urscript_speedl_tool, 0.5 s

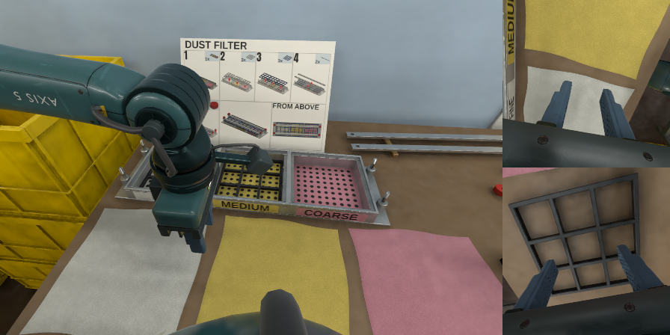R 559 411 142, 1 100 0, 11 0 99, 76. L -74 321 204, 0 100 0, -11 0 -99, 37. Base. Head 6 43. Camera 463, 0 68 73, 100 0 0

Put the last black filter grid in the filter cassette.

speedl(in_tool([0.001, -0.002, 0.025, 0.00, 0.00, 0.02]), a=5) # right
rq_move(78) # right
speedl(in_tool([0.000, 0.000, 0.000, 0.00, 0.00, 0.00]), a=5) # left
rq_move(169) # left
set_base([0.000, 0.000, 0.000])
set_head([0.00, 0.00])
